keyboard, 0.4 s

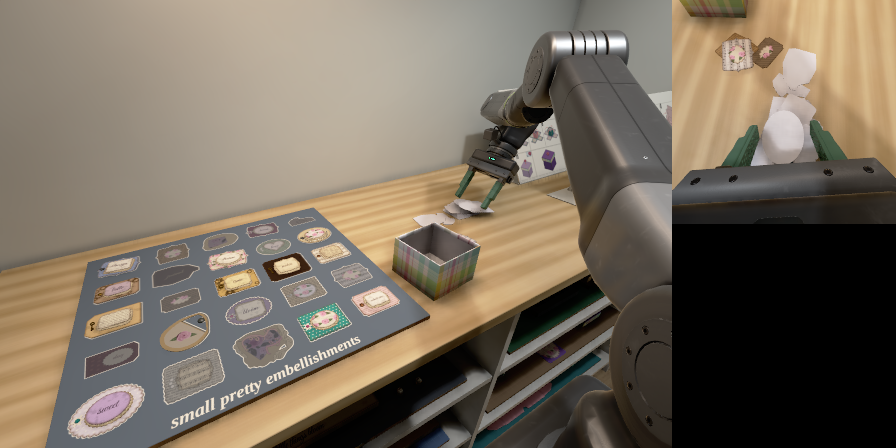R 353 362 771, -49 82 -29, -60 -8 79, 66. Base. Camera 403, -1 49 87, 100 1 0

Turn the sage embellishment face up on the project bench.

> f10
